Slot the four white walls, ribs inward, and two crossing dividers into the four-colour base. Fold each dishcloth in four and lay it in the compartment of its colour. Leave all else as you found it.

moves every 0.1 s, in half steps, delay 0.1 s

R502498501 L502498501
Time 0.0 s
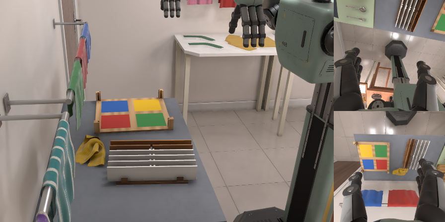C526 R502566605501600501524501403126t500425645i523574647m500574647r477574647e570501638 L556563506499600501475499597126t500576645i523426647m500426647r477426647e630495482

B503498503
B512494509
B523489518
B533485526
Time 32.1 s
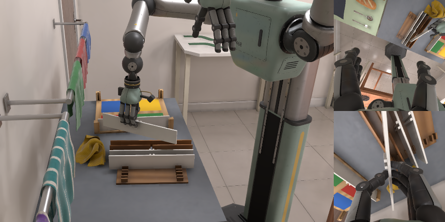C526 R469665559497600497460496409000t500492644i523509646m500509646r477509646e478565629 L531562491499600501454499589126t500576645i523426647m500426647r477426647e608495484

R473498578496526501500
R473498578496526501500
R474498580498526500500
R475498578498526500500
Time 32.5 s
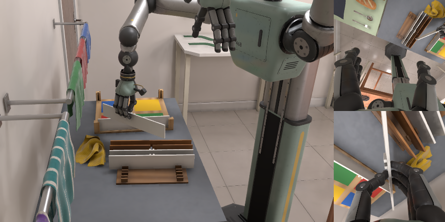C526 R463665575496600495444493417000t500491644i523508646m500509646r477509646e480565647 L531562491499600501454499589126t500576645i523426647m500426647r477426647e608495484

R475498576499528502500e520498559
R473498578499528502500 Le494498499
R471496579498526500500
R470498579498526500500e526516558
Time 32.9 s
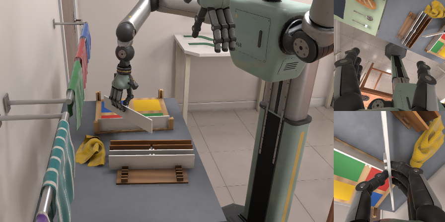C526 R457666592494600494429491431000t500491644i523508646m500509646r477509646e485565662 L531563491499600501454499589126t500576645i523426647m500426647r477426647e608495485

R469502577498524500500
R466498574499524502500
R464498572500524502500
R462500573500524500500
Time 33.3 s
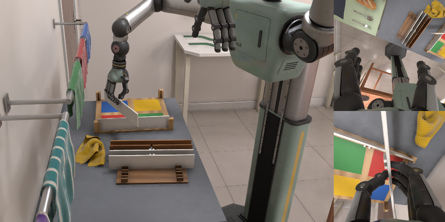C526 R448665611492599494415490448000t500491644i523508646m500509646r477509646e491568674 L531562491499600501454499589126t500576645i523426647m500426647r477426647e608495485

R459500571498524500500
R457500568500522502500e510498516
R456500564500522502500
R452498565500522500500
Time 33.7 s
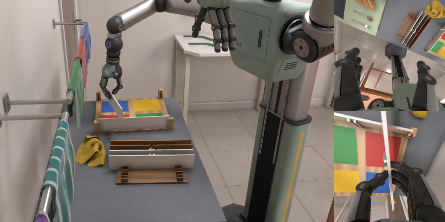C526 R439666627491599495407489464000t500491644i523508646m500509646r477509646e494569679 L531562491499600500454499589126t500576645i523426647m500426647r477426647e608495485

R452502565500520500500
R451500561500520500500
R457504551500516500500
R463508535500512502500
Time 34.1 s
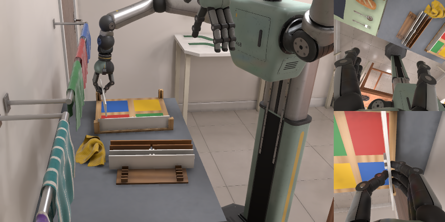C526 R427667641490599496403490479000t500491644i523508646m500509646r477509646e494570679 L531562491499600500454499589126t500576645i523426647m500426647r477426647e608495484

R473510515
R480510501
R491506496
hold
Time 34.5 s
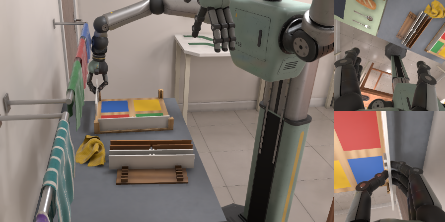C526 R421669646490599497402489484000t500491644i523508646m500509646r477509646e491571675 L531562491499600500454499589126t500576645i523426647m500426647r477426647e608495484

hold
hold
hold
hold
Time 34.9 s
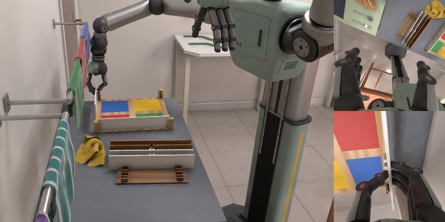C526 R420670645490599497402489484000t500491644i523508646m500509646r477509646e491571675 L531562491499600500454499589126t500576645i523426647m500426647r477426647e608495484

R505496495
hold
hold
hold
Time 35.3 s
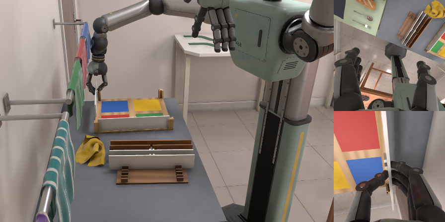C526 R420670645489599497402489484000t500491644i523508646m500509646r477509646e491571675 L531562491499600500454499589126t500576645i523426647m500426647r477426647e608495484

R504498499500502498500
R504500499501502498500
R506504499
R508506500502500500500
R506506501
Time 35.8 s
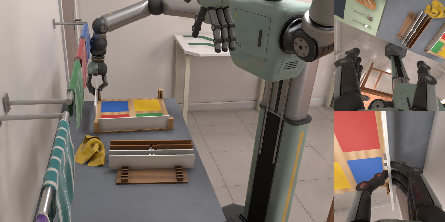C526 R420671645491600498402490485000t500491644i523508646m500509646r477509646e490572674 L531562491499600500454499589126t500576645i523426647m500426647r477426647e608495484

R506506499502502500500
R504504499e493500489
R502502500500500500500t500527484i500482491e494498491
Re494496493
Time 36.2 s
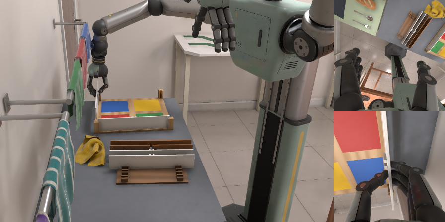C526 R421673645491600499401491486000t500491644i523508646m500509646r477509646e490572673 L531562491499600500454499589126t500576645i523426647m500426647r477426647e608495484

hold
hold
hold
hold
R504498499
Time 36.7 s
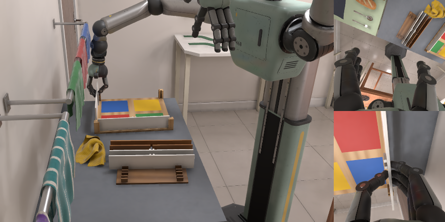C526 R421673645491600499401491485000t500491644i523508646m500509646r477509646e490571673 L531562491499600500454499589126t500576645i523426647m500426647r477426647e608494484

hold
R504500499
hold
R504500499
R504500499
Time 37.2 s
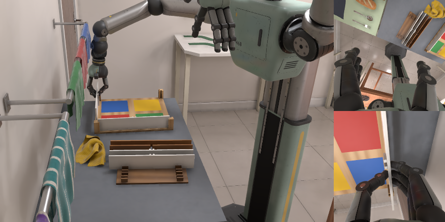C526 R421674645491600499401491485000t500491644i523508646m500509646r477509646e490572673 L531562491499600500454499589126t500576645i523426647m500426647r477426647e608494484

R504500499
R502500500
R502500500
R502500500
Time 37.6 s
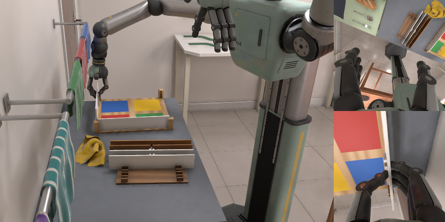C526 R421675645491600499401491485000t500491644i523508646m500509646r477509646e490572673 L531562491499600500454499589126t500576645i523426647m500426647r477426647e608494484

R504500499
R504500499
R504500499
R502502500
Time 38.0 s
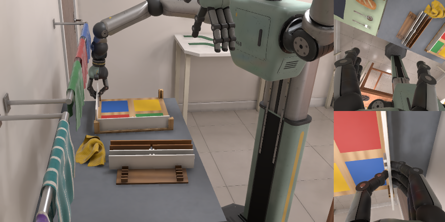C526 R421675645491600499401491485000t500491644i523508646m500509646r477509646e490572673 L531562491499600500454499589126t500576645i523426647m500426647r477426647e608494484

hold
hold
R503496497
hold
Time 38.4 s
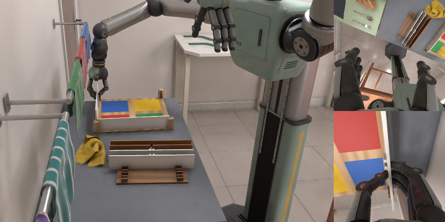C526 R421676645491600499401491485000t500491644i523508646m500509646r477509646e490573672 L531562491499600500454499589126t500576645i523426647m500426647r477426647e608494484

hold
hold
R504500499
R504504499
R502506500
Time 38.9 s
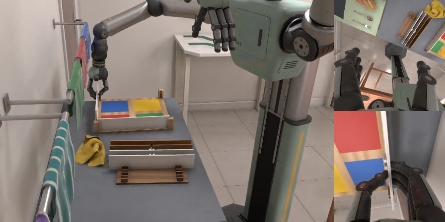C526 R421676645491600499401491485000t500491644i523508646m500509646r477509646e490573672 L531562491499600500454499589126t500576645i523426647m500426647r477426647e608494484

R502508500
R504508499t500526485i500482490
R504506499
R502506500
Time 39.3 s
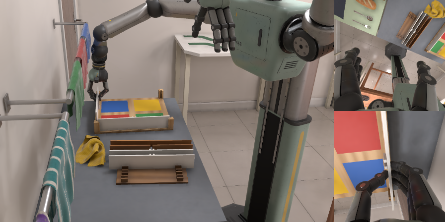C526 R421679645491600499401491485000t500491644i523508646m500509646r477509646e489574672 L531562491499600500454499589126t500576645i523426647m500426647r477426647e608494484

R502508500
R504508499
R504508499
R502506500
